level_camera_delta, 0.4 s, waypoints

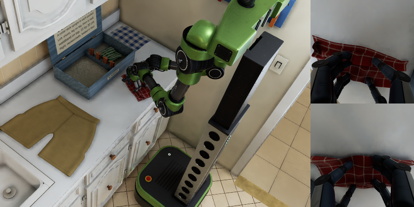R 155 1523 1427, -1 100 -3, 62 -2 -78, 47, tips 0 -32 144, 12 32 146, -12 33 146. L 95 1522 1381, 9 99 6, -66 2 75, 49, tips 0 32 144, 12 -35 146, -12 -32 146. Base. Camera 1539, 12 77 63, 99 -15 0

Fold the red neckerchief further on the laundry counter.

R500504500499500499490t500505499i500495500m500495500 L500504500500500500486t500494500i500510500m500506500
